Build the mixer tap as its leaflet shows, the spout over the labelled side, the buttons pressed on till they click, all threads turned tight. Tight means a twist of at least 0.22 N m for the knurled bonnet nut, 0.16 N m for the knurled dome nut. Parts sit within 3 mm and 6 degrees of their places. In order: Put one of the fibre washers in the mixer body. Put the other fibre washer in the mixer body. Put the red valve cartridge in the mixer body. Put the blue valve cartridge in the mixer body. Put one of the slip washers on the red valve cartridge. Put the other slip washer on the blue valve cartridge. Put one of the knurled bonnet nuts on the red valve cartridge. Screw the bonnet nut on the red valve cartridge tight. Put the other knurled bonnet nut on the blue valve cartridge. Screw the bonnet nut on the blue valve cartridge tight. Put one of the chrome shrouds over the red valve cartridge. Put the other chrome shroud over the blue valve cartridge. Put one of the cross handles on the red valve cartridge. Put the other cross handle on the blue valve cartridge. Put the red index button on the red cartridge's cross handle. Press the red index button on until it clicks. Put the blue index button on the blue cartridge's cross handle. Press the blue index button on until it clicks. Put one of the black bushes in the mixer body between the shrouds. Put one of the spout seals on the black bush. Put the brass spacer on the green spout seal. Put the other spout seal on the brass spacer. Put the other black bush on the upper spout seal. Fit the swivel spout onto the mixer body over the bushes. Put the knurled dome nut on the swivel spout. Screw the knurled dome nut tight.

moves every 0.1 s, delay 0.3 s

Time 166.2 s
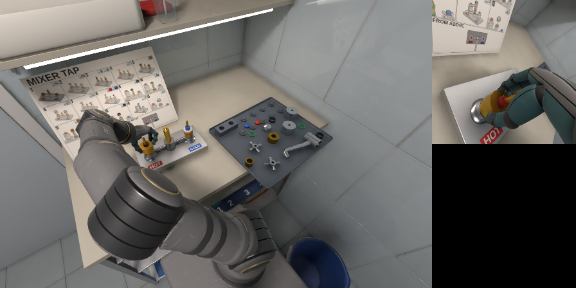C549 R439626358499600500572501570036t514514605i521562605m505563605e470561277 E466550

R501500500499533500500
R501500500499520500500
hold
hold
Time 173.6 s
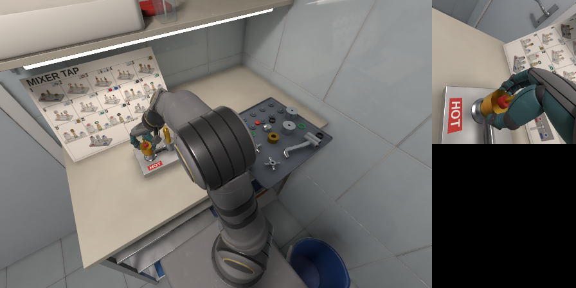C549 R439627357501600499408501538035t512514604i520562605m505562605e500547290 E466550

R500500501501538500500
R500500501500538500500e491501490
R500500501500539499500
R501499501501546499500
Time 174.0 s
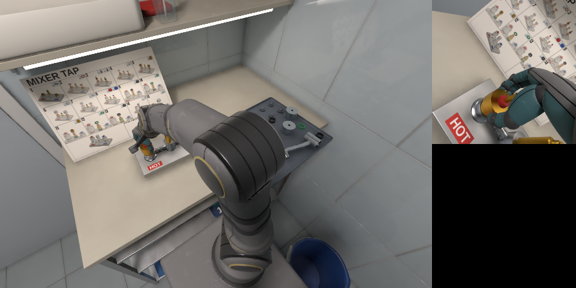C549 R439627357500600499435500576035t512515604i521562606m506562605e504545286 E466550

R501499502501556498500
R501499502502560498500t506526492m499485495
R501499501502555499500
R501499501501548499500
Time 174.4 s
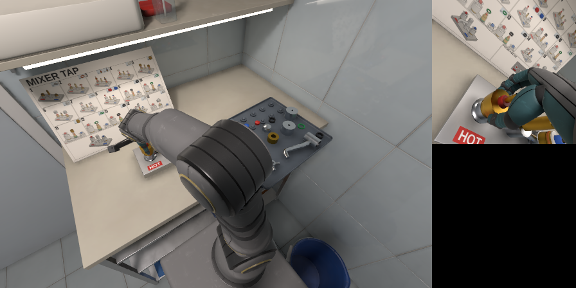C549 R439627357499600498480501598035t511514605i521562606m506562605e496547281 E466550

R501499501500543500500
R502500501500541499500
R502500500500540500500
R502500500500535500500t508528492i497488496
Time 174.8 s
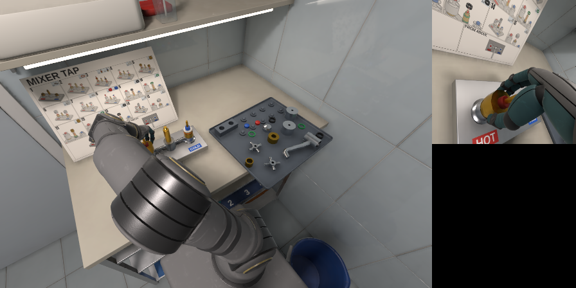C549 R439627358500600500538500593035t511514604i521560605m506562605e480554276 E466550

R503500499500528500500
R501499500500495500500
R501499500500486500500
Rt511527493m498484495
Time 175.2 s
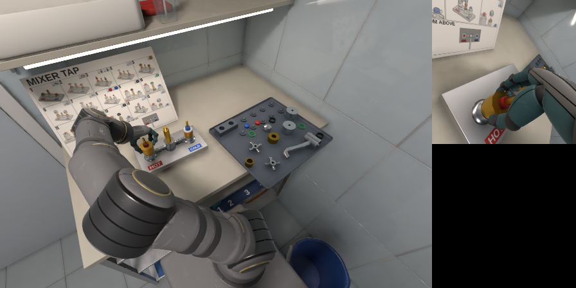C550 R442630356499600501570500571034t509514604i522559605m507563605e473564275 E466550

hold
hold
Rt504520496i498491498m499490497
Rt501506499i499497499m500497499
